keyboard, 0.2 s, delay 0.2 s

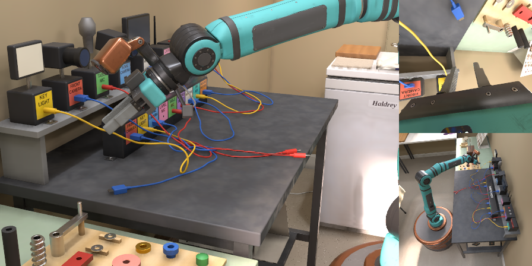R -176 316 990, -76 64 -16, 21 0 -98, 38. Camera 463, 0 32 95, 100 -1 0

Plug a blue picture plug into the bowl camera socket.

> d4 f19 w1 q2
